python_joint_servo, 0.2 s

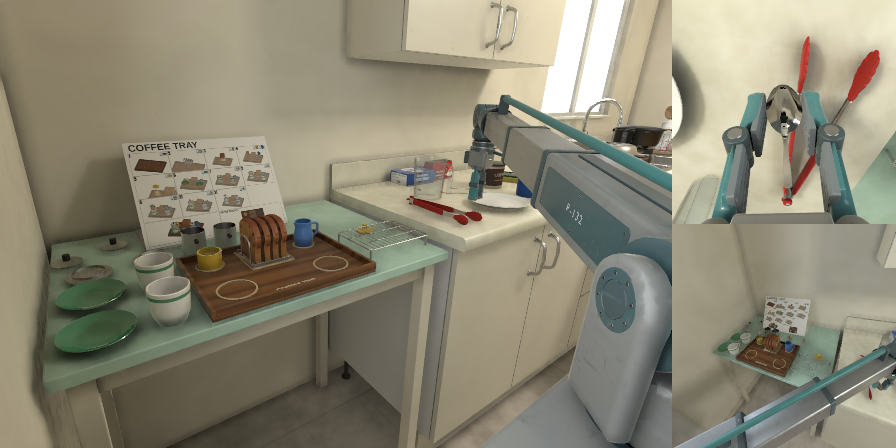R joints 42 97 197 197 1 -98 125, 678 -566 118, 1 1 -100, -22 98 1, 27. Torso joints 616. Base. Camera 20 427 398, 77 -55 -33, -58 -82 1
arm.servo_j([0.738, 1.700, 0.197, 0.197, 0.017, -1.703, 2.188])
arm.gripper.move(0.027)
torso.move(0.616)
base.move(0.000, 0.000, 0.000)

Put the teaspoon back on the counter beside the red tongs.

arm.servo_j([0.787, 1.668, 0.198, 0.198, 0.000, -1.672, 2.337])
arm.gripper.move(0.022)
